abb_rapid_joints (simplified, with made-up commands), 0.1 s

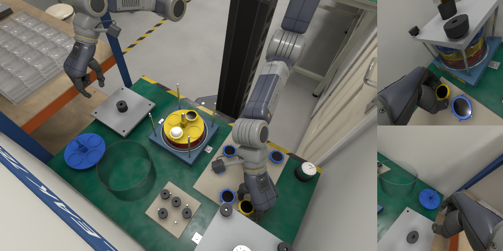R joints -5 22 12 90 4 -74 -5, 559 -204 173, 0 9 -100, 100 -1 0, 22, tips 15 21 125, 15 72 126, 6 44 74, -10 40 66, -21 40 59. L joints 8 22 0 59 -31 -56 70, 566 344 24, 13 -6 -99, -46 -89 0, 25, tips 15 -19 124, 15 -74 125, 6 -44 72, -10 -40 64, -21 -40 57. Torso joints 719. Base. Camera 783 305 691, -44 -32 -84, -56 83 -2
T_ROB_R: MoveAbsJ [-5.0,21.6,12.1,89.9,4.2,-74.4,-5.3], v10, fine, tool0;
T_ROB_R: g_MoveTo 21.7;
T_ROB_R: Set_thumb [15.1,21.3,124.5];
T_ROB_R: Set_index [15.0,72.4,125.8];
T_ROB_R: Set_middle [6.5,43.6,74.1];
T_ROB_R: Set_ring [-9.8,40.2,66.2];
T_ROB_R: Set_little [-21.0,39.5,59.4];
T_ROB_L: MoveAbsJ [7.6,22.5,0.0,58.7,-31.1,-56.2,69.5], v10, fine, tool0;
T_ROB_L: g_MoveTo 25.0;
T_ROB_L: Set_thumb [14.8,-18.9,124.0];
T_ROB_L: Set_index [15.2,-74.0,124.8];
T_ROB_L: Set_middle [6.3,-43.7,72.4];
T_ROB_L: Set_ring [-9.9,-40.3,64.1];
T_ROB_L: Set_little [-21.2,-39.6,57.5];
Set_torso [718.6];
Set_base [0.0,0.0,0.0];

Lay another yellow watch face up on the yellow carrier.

T_ROB_R: MoveAbsJ [-5.0,21.6,12.1,89.9,4.2,-74.3,-5.3], v10, fine, tool0;
T_ROB_R: g_MoveTo 21.5;
T_ROB_R: Set_thumb [15.0,21.1,124.6];
T_ROB_R: Set_index [14.8,72.9,125.7];
T_ROB_R: Set_middle [6.3,43.7,74.0];
T_ROB_R: Set_ring [-9.9,40.2,66.0];
T_ROB_R: Set_little [-21.2,39.5,59.5];
T_ROB_L: MoveAbsJ [8.4,22.5,-1.1,59.0,-30.7,-56.6,69.5], v50, fine, tool0;
T_ROB_L: g_MoveTo 9.3;
T_ROB_L: Set_thumb [16.1,-33.0,122.1];
T_ROB_L: Set_index [16.7,-61.1,122.9];
T_ROB_L: Set_middle [6.3,-43.7,69.6];
T_ROB_L: Set_ring [-9.9,-40.3,61.2];
T_ROB_L: Set_little [-21.0,-39.5,56.1];
